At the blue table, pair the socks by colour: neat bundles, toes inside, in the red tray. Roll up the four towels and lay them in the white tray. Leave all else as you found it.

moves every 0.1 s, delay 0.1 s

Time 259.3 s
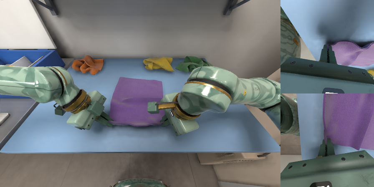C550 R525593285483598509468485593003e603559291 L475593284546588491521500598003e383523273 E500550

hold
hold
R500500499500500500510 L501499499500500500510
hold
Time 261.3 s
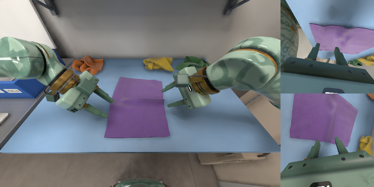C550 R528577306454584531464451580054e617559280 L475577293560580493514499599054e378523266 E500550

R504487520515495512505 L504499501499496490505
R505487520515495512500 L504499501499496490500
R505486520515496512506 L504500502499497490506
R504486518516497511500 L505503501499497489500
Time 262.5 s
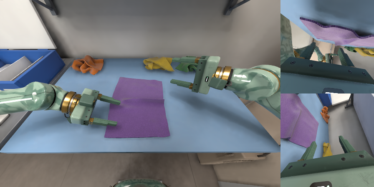C550 R533561325422526557488404527075e630572253 L482584292590544500500500600075e371543258 E500550

hold
hold
R499500498
R498499497499499501500
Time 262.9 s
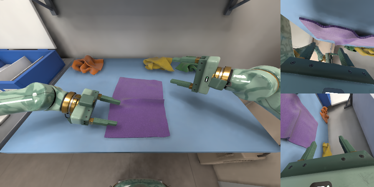C550 R533561326422525557489404527075e630572253 L482584293590544500500500600075e371544258 E500550

R496499495497498503500
R494498493495497505500e500498501
R491497491493496507500e501497501
R490496489492496508500e500497502
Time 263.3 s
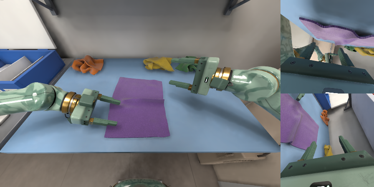C550 R531561324419524554492405531075e630572253 L482584293590544500500500600075e371544258 E500550

R488495486490495509500e500498502
R487494484487493511500e500497502
R486492483485493513500e500497503
R487491482483493514500e500497503
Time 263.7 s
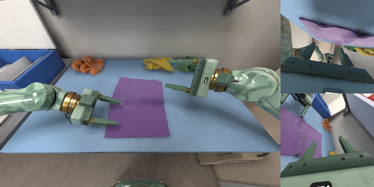C550 R527559318413521544502411545075e630571254 L482584293590544500500500600075e371544258 E500550

R487489482481493515500e500497503
R488486482480493516500e500496503
R488484483478493517500e500496504
R490483485475493518500e499496504
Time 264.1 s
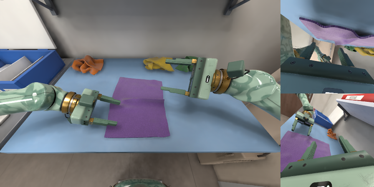C550 R521553310405509529515432571075e630570255 L482584293590544500500500600075e371543258 E500550

R491482488473493518500e499496504
R493481490471494518500e499496504
R495481494469495518500e500497504
R497483498467496518500e500497504
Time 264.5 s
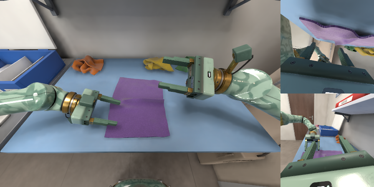C550 R517546306402494521522472593075e630568257 L482584293590544500500500600075e371544258 E500550

R499486502465497518500e500496503
R500489506463498517500e500495503
R500493510461499516500e500495504
R501497513460499514500e500495504
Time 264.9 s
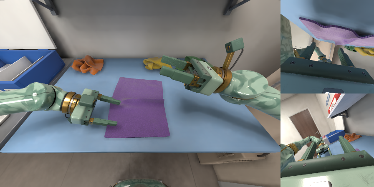C550 R517541307405481524519528594075e630565258 L482584293590544500500500600075e371544258 E500550

R501503515460500513500e500495503
R501508515459501512500
R501515514458501510500
R501520513458501509500
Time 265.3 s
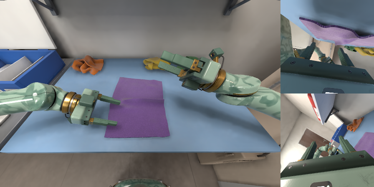C550 R517543314408483536509579560075e630563260 L482584293590544500500500600075e371544258 E500550

R501524511458502507500e501495502
R500528506458502505500
R499531502459501504500
R499531498460501504500e500494502
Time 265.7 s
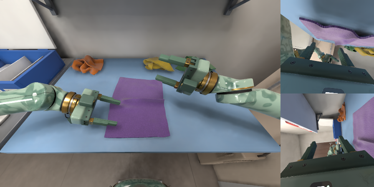C550 R517554318410500544501600502075e631561261 L482584293590544500500500600075e371544258 E500550

R499531493461501503500e500496501
R498531488462500501500e500495502
R498529485463500501500
R499527482465500500500
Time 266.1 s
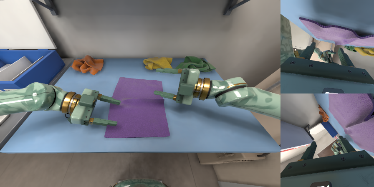C550 R517567315411521539497585448075e631558262 L482584293590544500500500600075e371544258 E500550

R499524479467499500500
R499520478469499500500
R499516478472499500500
R499514478474499500500
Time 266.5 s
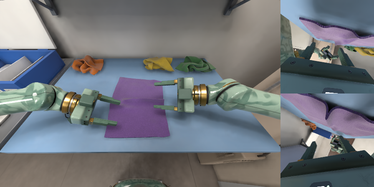C550 R516577306410536525497552414075e631556262 L482584293590544500500500600075e371544258 E500550

R500510478476498500500e500495501
R500508480479498499500e500494502
R500505482482498499500e500496501
R500503484484499500500e499497501
